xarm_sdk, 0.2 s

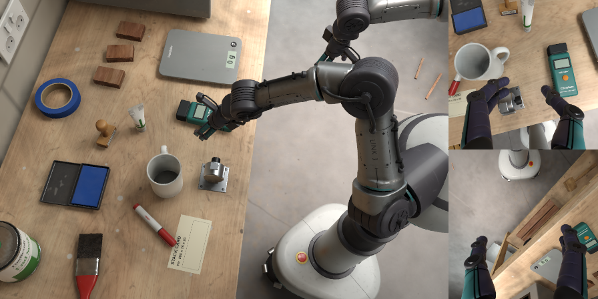R 326 10 1079, 0 0 -100, 0 100 0, 83, tips 0 -50 96, 8 49 97, -8 49 97. L 387 320 1035, 40 28 -87, 42 -90 -10, 37, tips 0 27 96, 8 -22 97, -8 -22 97. Camera 19 583 1848, 33 -29 -90, -60 -80 4
right.set_servo_cartesian([325.5, 10.0, 1078.8, 180.0, 0.1, -180.0])
right.set_gripper_position(850)
right.move_thumb(0.0, -49.8, 96.1)
right.move_index(7.6, 49.0, 96.9)
right.move_middle(-7.6, 49.0, 96.9)
left.set_servo_cartesian([387.2, 319.5, 1035.3, -173.4, -28.6, 22.1])
left.set_gripper_position(382)
left.move_thumb(0.0, 27.1, 95.9)
left.move_index(7.6, -21.5, 96.8)
left.move_middle(-7.6, -21.5, 96.8)

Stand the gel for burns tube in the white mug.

right.set_servo_cartesian([325.3, 10.2, 1078.6, 180.0, 0.1, -179.9])
left.set_servo_cartesian([426.4, 338.1, 1031.4, -173.5, -36.0, 27.6])
left.set_gripper_position(399)
left.move_thumb(0.0, 26.1, 95.9)
left.move_index(7.6, -23.1, 97.1)
left.move_middle(-7.6, -23.1, 97.1)
